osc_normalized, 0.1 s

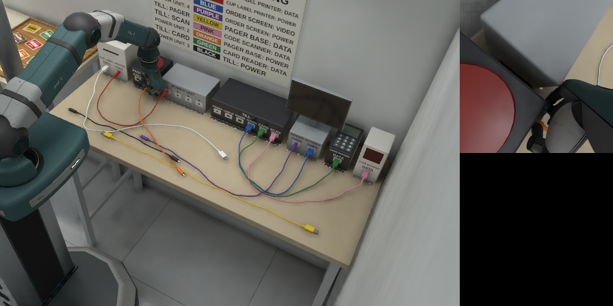R 22 621 877, -60 0 -80, 80 -12 -59, 0, tips 14 38 105, 19 57 108, 6 45 62. Base. Camera 849 -483 2039, -26 62 -74, 89 45 6

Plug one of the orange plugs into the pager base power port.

[-0.003, 0.000, 0.006, 0.000, 0.000, 0.000, 1.00, 0.000, 0.000, 0.000, 0.000, 0.000, 0.000, 0.000, 0.000, 0.000, 0.000, 0.000, 0.000]
